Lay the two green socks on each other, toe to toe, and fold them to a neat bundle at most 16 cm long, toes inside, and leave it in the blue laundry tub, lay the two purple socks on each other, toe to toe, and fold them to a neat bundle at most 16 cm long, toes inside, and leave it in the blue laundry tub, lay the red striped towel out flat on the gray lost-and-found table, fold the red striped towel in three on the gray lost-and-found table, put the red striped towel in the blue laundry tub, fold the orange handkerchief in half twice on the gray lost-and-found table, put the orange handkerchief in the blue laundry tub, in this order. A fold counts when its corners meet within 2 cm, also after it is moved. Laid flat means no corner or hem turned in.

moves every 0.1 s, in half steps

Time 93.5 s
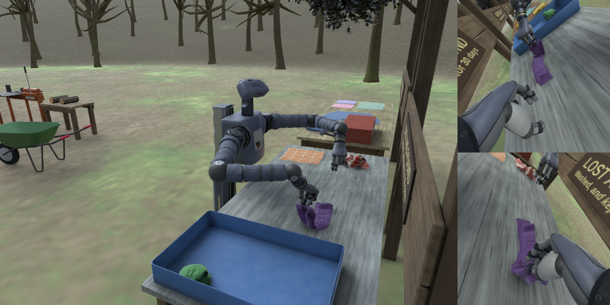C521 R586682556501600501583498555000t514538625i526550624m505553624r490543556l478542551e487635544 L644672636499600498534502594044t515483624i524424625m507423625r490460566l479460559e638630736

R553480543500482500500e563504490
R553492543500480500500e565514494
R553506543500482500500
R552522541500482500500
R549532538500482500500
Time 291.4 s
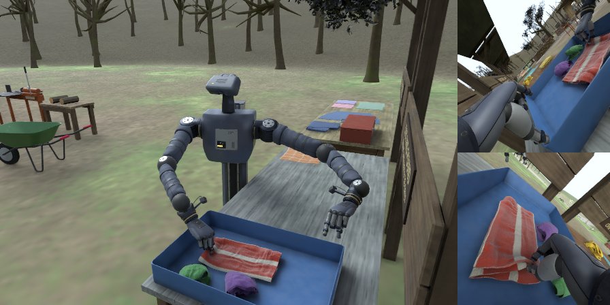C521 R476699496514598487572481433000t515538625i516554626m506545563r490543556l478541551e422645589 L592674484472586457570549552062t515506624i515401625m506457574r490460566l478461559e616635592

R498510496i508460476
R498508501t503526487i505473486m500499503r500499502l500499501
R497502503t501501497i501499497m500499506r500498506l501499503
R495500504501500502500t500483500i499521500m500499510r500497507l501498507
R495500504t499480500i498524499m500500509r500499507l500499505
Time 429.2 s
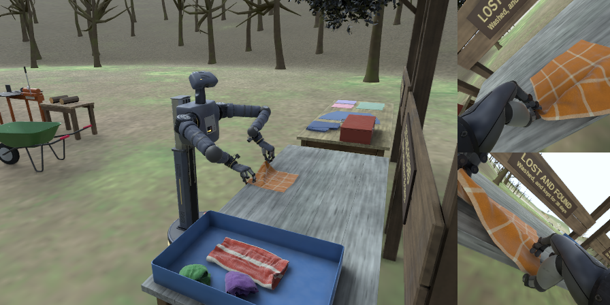C521 R529709674537588471570453446046t515516624i523578625m507577625r490540566l479539559e477646630 L562692714508600496412509547000t514462625i524451625m507449626r490457556l478458551e565629802

R501490497498500494500
R501486497496498495500
R501482497495496493500
R501482497495496493500
R503482497496498495500e493500494
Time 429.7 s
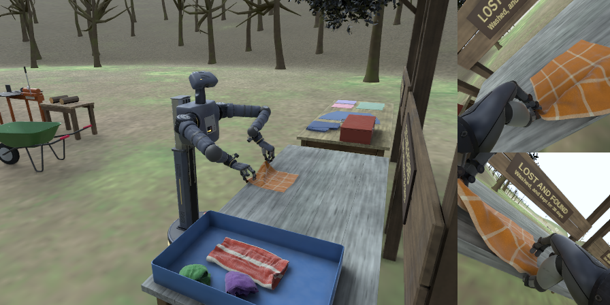C521 R529705673543585469568447449046t515516624i523578625m507577625r490540566l479539559e477645629 L562692714508600496412509547000t514462625i524451625m507449626r490457556l478458551e565629802

R504484498497498497500e489506494
R500490500e489506494
R500494500499500498500e492506497
Re497502499
hold
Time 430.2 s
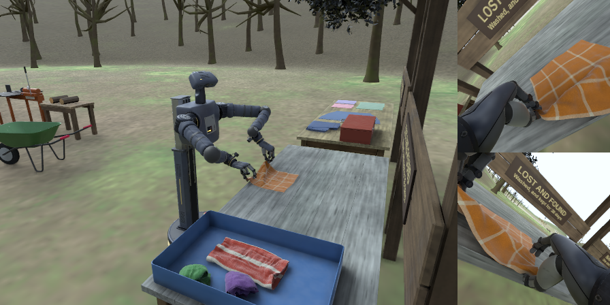C521 R530703673544584468568446450046t515516624i523578625m507577625r490540566l479539559e475646628 L562692714508600496412509547000t514462625i524451625m507449626r490457556l478458551e565628802

hold
Rt500504500i500496500m500496500
Rt500505500i500495500
Ri500495500m500496500
Rt500504500i500495500m500496500
Rt500503500i500495500m500496500
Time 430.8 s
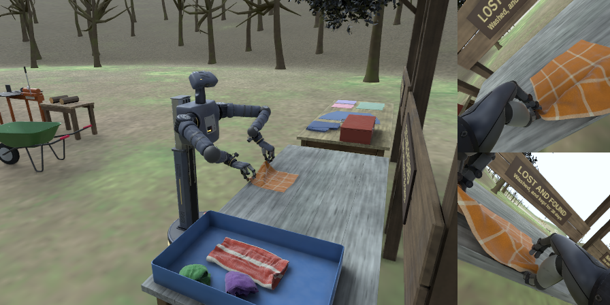C521 R530703673544584468568446450036t515521624i523572625m507573625r490540566l479539559e475646628 L562692714508600496412509547000t514462625i524451625m507449626r490457556l478458551e565628802

Rt500503500i500495500m500496500
Rt500504500i500495500m500496500
Rt500504500i500495500m500496500
Rt500504500i500495500m500496500
Rt500504500i500495500m500496500
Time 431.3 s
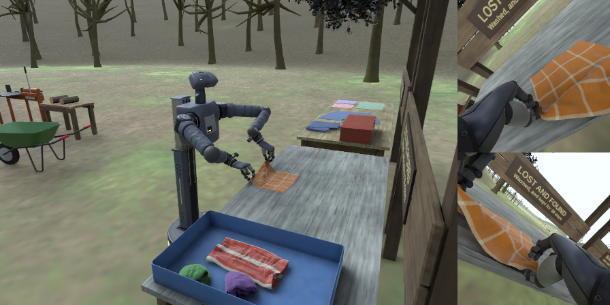C521 R530703673544584468568446450025t515526624i523565626m507567625r490540566l479539559e475646628 L562692714508600496412509547000t514462625i524451625m507449626r490457556l478458551e565628802

Rt500504500i500495500m500496500
Rt500504500i500494500m500496500
Rt499504500i500494500m500496500
Rt499504500i500494500m500496500
Rt500504500i500494500m500496500
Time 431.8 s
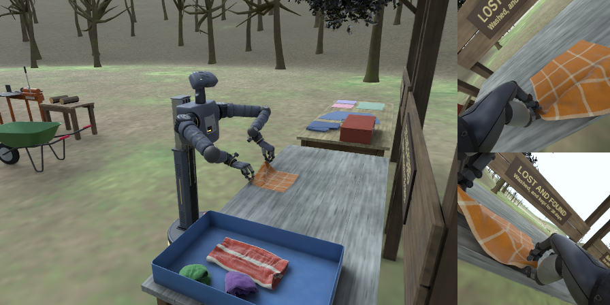C521 R530703673544584468568446450012t515531624i524556626m507561625r490540566l479539559e475646628 L562692714508600496412509547000t514462625i524451625m507449626r490457556l478458551e565628802

Rt500505500i500494499m500495500
Rt500505500i500493499m500495500
Rt500505500m500495500
Rt500505500m500495500
Rt500506500m500495500
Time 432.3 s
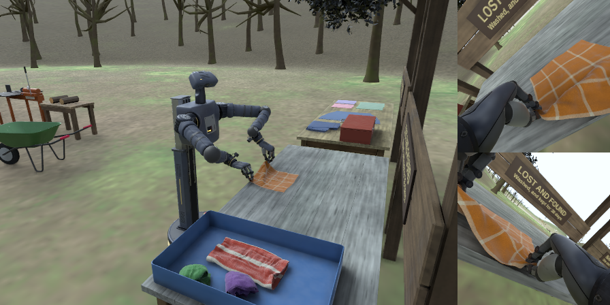C521 R530703673544584468568446450000t515537625i524549625m507554626r490540566l479539559e475646628 L562692714508600496412509547000t514462625i524451625m507449626r490457556l478458551e565628802

Rt500507499m499494499
Rt501508499m499494499
Rt502518494i497492497m499492496r500501498l500500499
Rt504532485i495485493m498485491r500500497l500500497
R498500501t506542476i492480489m497480486
R497502503i494480490m497480487r500500497l501500497
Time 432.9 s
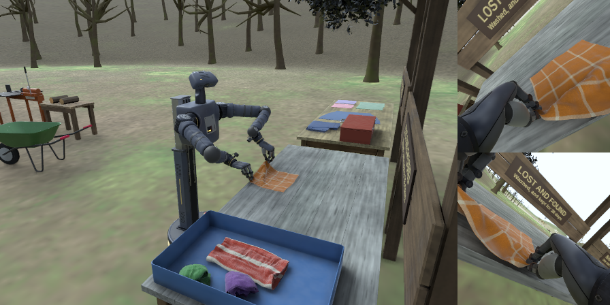C521 R530703673544584468568446450000t513540625i522549625m507551626r491540564l479539557e475646628 L562692714508600496412509547000t514462625i524451625m507449626r490457556l478458551e565628802

R497502503i495479489r500500497
R496502502i493481490l501501498
R494502502r500500497l500500498e490514498
R495502504l500500498e486520497
R497502503r499500497l500500498e488516498
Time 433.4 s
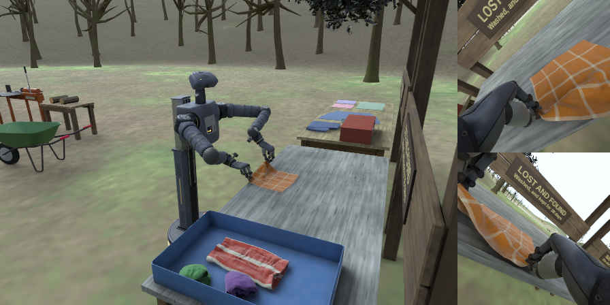C521 R528703673544584468568446450000t513541625i524547625m506551626r491540560l479540554e473649628 L562692714508600496412509547000t514462625i524451625m507449626r490457556l478458551e565629802

R496502502l500501498e493508499
R496502502r500501498e496506500
R495502504l500501499
R495502504l500501499
R495502504r499501499
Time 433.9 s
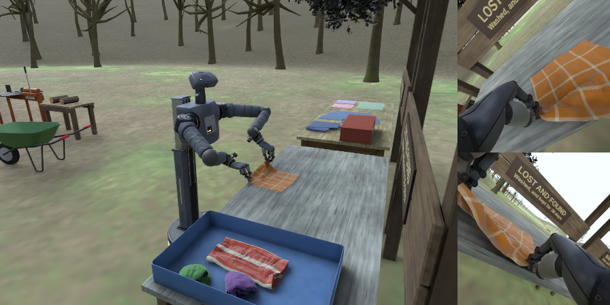C521 R527704674544584468568446450000t513541625i524547625m506551626r491540557l479541552e472651628 L562692714508600496412509547000t514462625i524451625m507449626r490457556l478458551e565628802

R496502502l500501499
R496502502r499501499
R496502502r500502499e491512499
R495502504e487518499
R495502504e487516499
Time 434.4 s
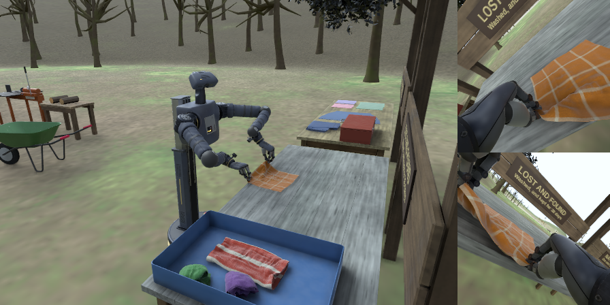C521 R526705675544584468568446450000t513541625i524547625m506551626r490542556l478542551e471653628 L562692714508600496412509547000t514462625i524451625m507449626r490457556l478458551e565629802

R496502502
R498502501
R498502501
hold
hold
hold
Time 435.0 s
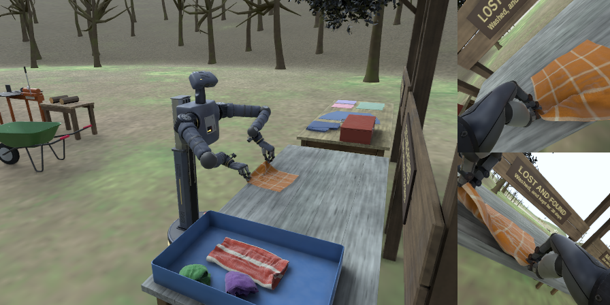C521 R526705675544584468568446451000t513541625i524547625m506551626r490543556l478542551e470655629 L562692714508600496412509547000t514462625i524451625m507449626r490457556l478458551e565628802

R502496495502498504500
R506490489506496508500
R511482480510496513500
R515476474512494519500
R518472471514492522500
